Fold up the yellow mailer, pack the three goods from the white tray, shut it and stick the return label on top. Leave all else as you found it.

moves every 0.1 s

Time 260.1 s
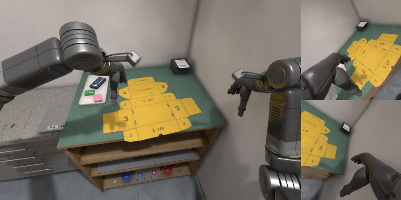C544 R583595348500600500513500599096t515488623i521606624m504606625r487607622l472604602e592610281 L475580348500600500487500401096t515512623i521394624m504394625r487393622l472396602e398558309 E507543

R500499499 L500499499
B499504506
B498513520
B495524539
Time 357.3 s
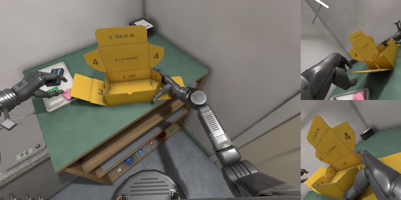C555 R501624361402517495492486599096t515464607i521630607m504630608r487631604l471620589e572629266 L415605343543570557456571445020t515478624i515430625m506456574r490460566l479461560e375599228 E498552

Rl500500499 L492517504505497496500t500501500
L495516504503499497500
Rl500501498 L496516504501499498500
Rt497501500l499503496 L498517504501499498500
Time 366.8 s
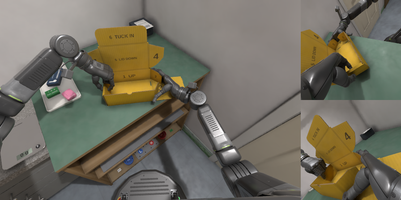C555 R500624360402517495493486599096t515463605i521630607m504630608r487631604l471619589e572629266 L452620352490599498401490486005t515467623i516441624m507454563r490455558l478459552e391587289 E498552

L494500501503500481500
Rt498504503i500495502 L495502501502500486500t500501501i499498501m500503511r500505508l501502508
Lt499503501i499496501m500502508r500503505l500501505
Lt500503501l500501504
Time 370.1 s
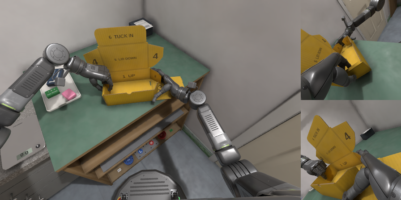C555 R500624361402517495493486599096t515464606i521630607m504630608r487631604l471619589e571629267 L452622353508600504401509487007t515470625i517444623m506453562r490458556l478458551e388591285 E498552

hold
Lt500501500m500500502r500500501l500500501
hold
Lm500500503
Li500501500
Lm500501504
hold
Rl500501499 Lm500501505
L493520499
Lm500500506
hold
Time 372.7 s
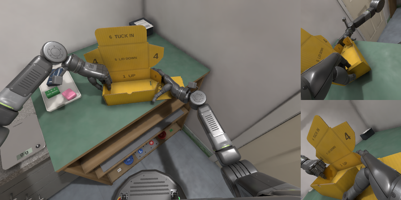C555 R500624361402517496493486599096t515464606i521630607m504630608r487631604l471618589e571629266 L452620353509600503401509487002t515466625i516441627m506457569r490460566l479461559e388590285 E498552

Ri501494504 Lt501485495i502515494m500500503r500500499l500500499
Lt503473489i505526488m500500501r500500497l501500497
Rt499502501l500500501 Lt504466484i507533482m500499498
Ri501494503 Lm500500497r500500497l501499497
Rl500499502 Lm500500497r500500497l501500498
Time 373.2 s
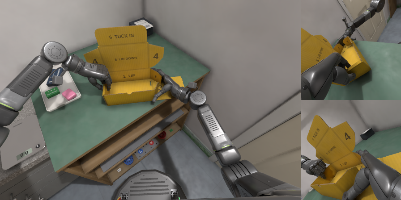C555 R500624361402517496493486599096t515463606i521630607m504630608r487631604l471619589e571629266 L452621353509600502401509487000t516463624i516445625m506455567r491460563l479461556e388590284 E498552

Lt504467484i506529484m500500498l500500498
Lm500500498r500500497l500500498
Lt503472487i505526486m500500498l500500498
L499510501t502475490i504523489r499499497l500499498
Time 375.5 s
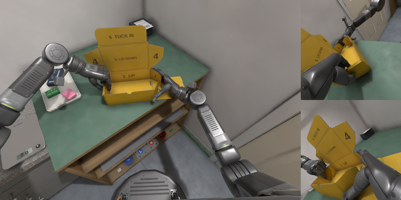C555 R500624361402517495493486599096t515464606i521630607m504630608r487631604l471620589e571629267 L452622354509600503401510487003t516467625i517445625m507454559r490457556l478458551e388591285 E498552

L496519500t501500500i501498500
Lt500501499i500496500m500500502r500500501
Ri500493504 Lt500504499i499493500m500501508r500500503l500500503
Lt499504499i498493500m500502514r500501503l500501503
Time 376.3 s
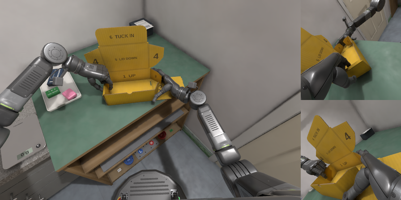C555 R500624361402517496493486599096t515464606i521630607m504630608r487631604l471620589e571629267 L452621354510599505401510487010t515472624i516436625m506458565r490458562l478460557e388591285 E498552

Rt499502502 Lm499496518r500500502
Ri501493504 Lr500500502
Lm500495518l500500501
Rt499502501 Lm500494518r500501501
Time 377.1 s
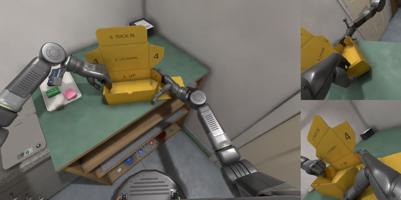C555 R501624362402517496493486599096t515463606i521630607m504630608r487631604l471620589e572629267 L451620354511599505402512486009t515471624i516435625m506460570r490460566l479461560e388591285 E498552

R499502503500500500500 L499503503500500500500t500501500i499499500m500491519
Ri502493504 Lm500490519
R499502502l500501499 Lm499490514
Ri501496503l499504496 Lm499492508
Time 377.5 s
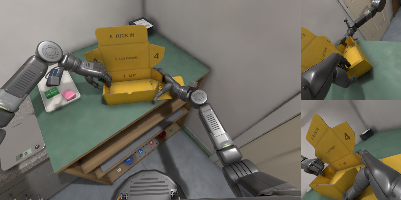C555 R501624361402519496493485599096t515464606i522627608m504630608r487631604l471620588e573629266 L450618353512599507402513486013t515472624i515434625m506454582r490460566l479461560e387590282 E498552

Ri500497502l499505495 Lm499494507
Ri500497502l499504496 Lm499496508
Ri500498502 Lm498495507
L502509498497501501500t500497500i500503500m499501497
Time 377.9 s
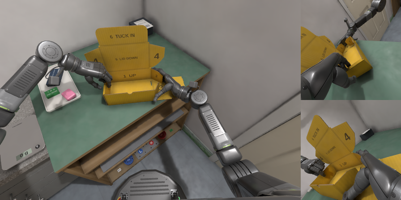C555 R501624361402518496493485599096t514464606i521628608m504630608r487631604l469625583e572629266 L450619354512599507402512486013t515472624i515434625m506453582r490460566l479461560e387590282 E498552

Ri501498502 L503509498494502503500t500496500i500504500m500503493
Ri501498501 L503509498492503504500i500504500
R496503499499500501500i501499501 L502507498t500496500i500504500m500502497
Ri500499500 L501506499i500504500
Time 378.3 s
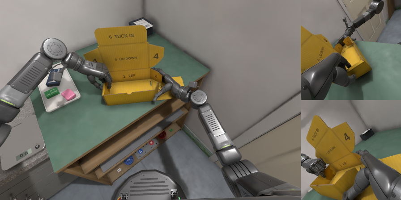C555 R501624361402518496493486599096t514464606i522628608m504630608r487631604l469625583e572629265 L451620353508600500401508488005t515467624i516440625m507456573r490460566l479461560e389589285 E498552

Rt501501501 Lt500497500i500504500
Ri500499500 Lt500497500i500505500
Ri501500500 Lt500496500i500505500
Rt501501501i500501500 Lt500498500i500501500
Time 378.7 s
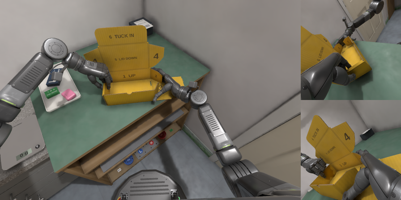C555 R501624361402518496493485599096t515464606i522628608m504630608r487631604l469625583e572629265 L452620353508600500401508488001t515465624i516443626m506456572r490460566l479461560e389589286 E498552

Lt501497499i501505498m500500501r500500499l500500499
Lt501494498i502508497m500500498r500500497l500500497
Lm500500497l501500497
Rt501500501 L499507498t501493498m500500497r500500497
L499509498m500500497r500500497l501499497
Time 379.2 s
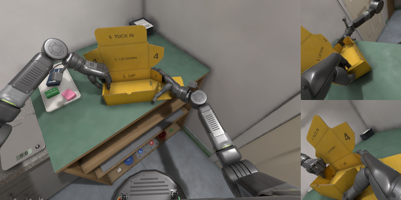C555 R501624361402518496493485599096t515464607i522629608m504630608r487631604l469625583e572629265 L452620353508600500401508488000t515464624i517444625m506456569r490460563l479461557e389590285 E498552

Rt501500500i499500499 L499511498m500500497
L499513498i500507498m500500497r500500497l500500498
L499514498m500500498l500500498
L498515498
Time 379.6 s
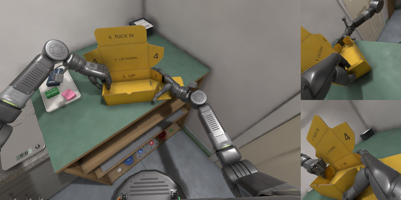C555 R501624361402518496493485599096t515464606i521630607m504630608r487631604l469625583e572629266 L452621353508600500401508488001t515466624i516446625m506454565r491460560l479461554e389590286 E498552

L498516498i501505498m500501500r499499498l500499499
L497517498
L497517498
Ri500500501 L497517498
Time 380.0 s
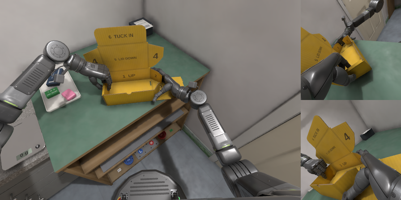C555 R501624361402518495493485599096t516464606i521630606m504630608r487631604l469625583e571629266 L452622354508600501401508488002t515467624i517447625m506453563r490459558l479460553e389590286 E498552

L497516498498500500500r500498499l500499499
hold
Rt500500499
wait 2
L497517498
Rt500501501
L497518498
hold
Rt500501501
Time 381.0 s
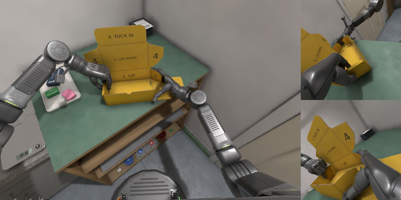C555 R501624361402518495493485599096t515464606i521630607m504630608r487631604l469625583e571629266 L452622354508600501401508488002t515468625i517448624m506453562r490458557l478459552e389590286 E498552

hold
Rt500501501
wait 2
Ri500499500 Lt500495499i500502500m500501502
L496517498t500499500i500500501m500500501
Lt500501500i500499500
Lt500501499i500498499
Lt500501499i500497499
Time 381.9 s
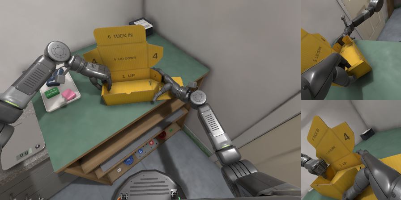C555 R500624361402518495493485599096t515464606i521629607m504630608r487631604l469625583e571629266 L452622354508600501401508489006t515471625i517447624m507453561r490458557l478459552e390591286 E498552

Lt500501499i499495500
Rt499500500 Lt500503500i499492501m500500505r500502503l500502502
Lt500502500i499492501m500501509r500503504l501502503
Lt500501500i499494501m499502515r500503504l501502503
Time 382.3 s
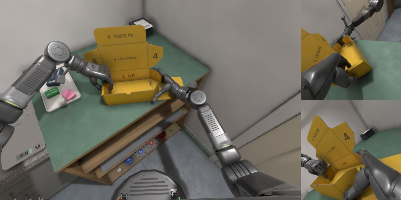C555 R500624361402518496493485599096t515464606i521629607m504630608r487631604l469625583e571629266 L452622354508600501401508488013t515474624i516438625m507454561r490460560l479461554e390591286 E498552

Lt500498500m499504515r500500505l501501505
Ri499501499 Lm499501518l500500504
Lt500498500i500499500m500499514r500499503
Rt501500500 L498519498m500498515r500500502
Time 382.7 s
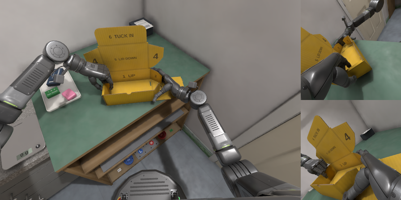C555 R501624361402518495493485599096t514464606i520630606m504630608r487631604l469625583e571629266 L452622354509600502401509488010t515472624i515435625m506458567r490460565l479461559e389590286 E498552

L499520498m500498515l500500501
Ri500500501 Lm499498516
L499521498m499497517
Ri501499501 Lm499496518
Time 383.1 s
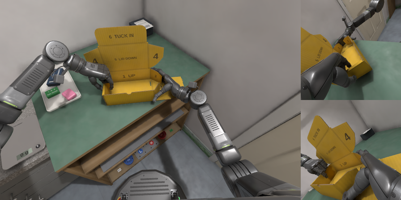C555 R501624361402518495493485599096t515464606i520631607m504630608r487631604l469625583e571629266 L452621354509600502401509488009t515472624i515435625m507459568r490460566l478461559e389591286 E498552

Ri501499501 Lm499495519
Ri501499501 Lm499495519
Lm499494520
Lm499493520
Rt501499500 Lm499492520
Lm498491520
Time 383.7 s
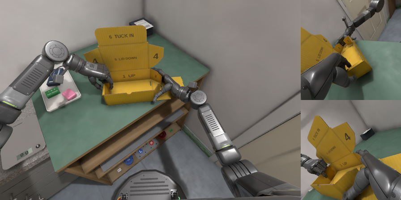C555 R501624361402518495493485599096t515464606i521630607m504630608r487631604l469625583e572629266 L452621354509600502401509488009t515472624i515435625m507460570r490460566l478461559e389591286 E498552

Ri500499500 Lm498490520
Rt499500500 Lt500501500i500499500m498490520
Rt500501500 L500518499t500507500i500493500m499489520
Rt499501500 L500512498t500512500i500488500
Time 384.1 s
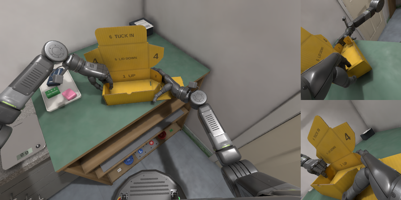C555 R501624361402517495493485599096t515463606i521630607m504630608r487631604l469625583e572629266 L452621354509600502401509488012t515473624i516433625m505459572r490460566l478461559e389590286 E498552

L500506498496501502500t500516500i499484500m500489520
Ri500499501 L500502498496501503500t500514500i499486500
L501500498496500507500m501492514
L501495500497499511500m500497505
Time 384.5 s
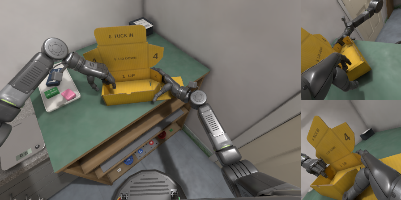C555 R501624360402518496493486599096t515463606i521629607m504630608r487631604l469625583e572629265 L451620352504600499401504488043t515490625i517414626m505449590r490460566l478461559e389589286 E498552

Rt500501501 L502493500498499515500t500502500i499500500m500501499
L503493500498499517500i497501500m499506489
L503494500497499517500m499506487
Ri500501500 L503495500497499516500m498504490
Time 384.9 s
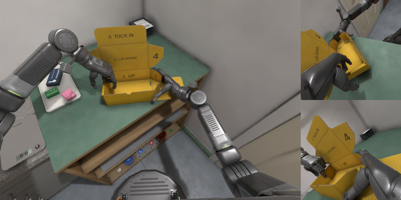C555 R501624360402518496493486599096t515464606i521629607m504630608r487631604l469625583e572629265 L452617352482598495403482487043t515492625i518415626m504454582r490460566l478461559e393584293 E498552

Rt501500500 L502496501498499515500m499502495
L502498500499499515500i501500500m500501497
L501507500499499511500
L500517499i500500499m501501498
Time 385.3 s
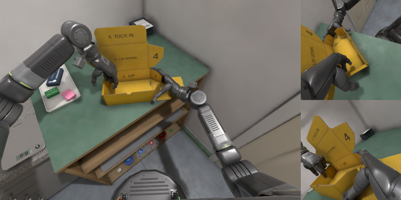C555 R501624360402518496493486599096t515464606i521630607m504630608r487631604l469625583e572629265 L452616353463593493408462486042t515492625i519415626m503456576r490460566l478461559e398580298 E498552

L499523499i498500500
L499524499m501500499
L499521500i498500500
Ri499499499 L499517500500500500500
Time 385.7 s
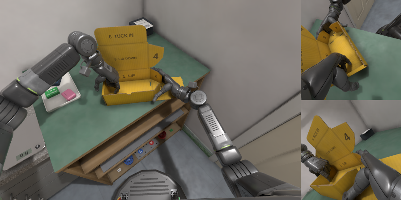C555 R501624360402518496493486599096t515464606i521630607m504630608r487631604l469625583e572629265 L452625353463592492409462486042t515492625i517414626m504456575r490460566l478461559e398584297 E498552

L499515499m501500500
L499514499i499500500m502500500
L498514499e504501502
Li499494501
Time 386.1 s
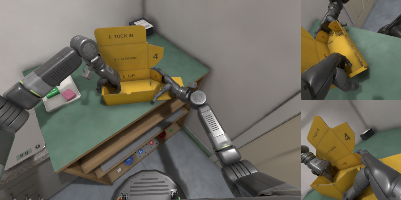C555 R500624361402518496493485599096t515464606i521630606m504630608r487631604l469625583e571629266 L453627353464593493408463486038t515492625i516421625m506456575r490460566l478461559e398585297 E498552

Ri500500501 Li499491501
Li498489501
Li498488500
L494512499i498486500
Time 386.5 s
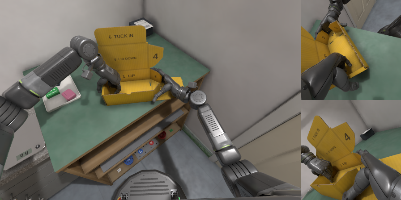C555 R500624361402518496493485599096t515464606i521630607m504630608r487631604l469625583e571629266 L453627353465593493408464486038t515492625i516421625m506456575r490460566l478461559e398584297 E498552

R501502501t500501501i500499501r500496503l501497504 Li498485500
R506501501t500505504i500497502m500499501r500494505l502495506 Li498484500
R513497499 Li498483499
R522492493m500498501r500497503 Li498482499
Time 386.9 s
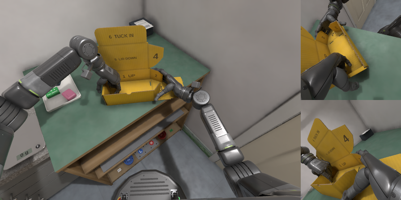C555 R504623360402517496493486599096t515468610i521627608m504629609r488625609l471621589e573629265 L453627353465593493408464486039t515492625i515420625m506456575r490460566l478461559e398584297 E498552

R525487489501500497500t500502502i500499501r500503498l499503497 Li498481499
R522484489505499490500t500503502i500498502m500499501r500499501l500499501 Li498481498
R516481492509497483500t500497498i501500501m500500501r500503497l499502497 Li498480498
R509479496512496476500 Li498479498
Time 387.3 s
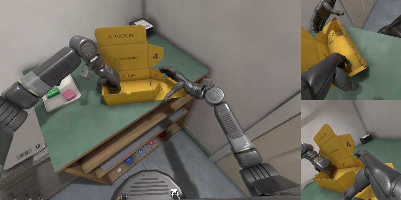C555 R513617356406533496488479597096t515468610i521627610m504628610r487627608l471620589e584626263 L453627353465593493408464486039t515492625i516419625m506456575r490460566l478461559e398584297 E498552

R504478499515496472500 Li498478498
R502478500516496470500
R501483500513497475500 Li497477497
Li497476497
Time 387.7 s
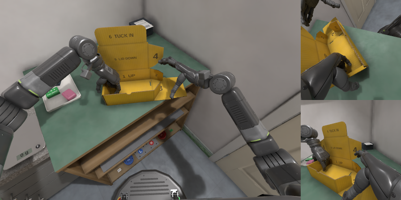C555 R516610355424566502474468591096t515466608i521628609m504628610r487629606l471621588e594618272 L453627353465593493408464486040t515492625i516418625m506456575r490460566l478461559e398584297 E498552

Rl499503497
R499502501500500500500 Li497475496
hold
Li497474496
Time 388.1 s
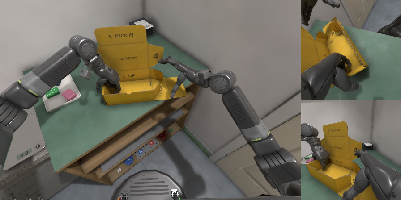C555 R516610355425566502474467591096t515466608i521628609m504628610r487629606l470623586e595617272 L453627353465593493408464486040t515492625i515418625m506456575r490460566l478461559e398584297 E498552

L499502501500500500500i497474496
Li497473496
Li497477495
Li499488497
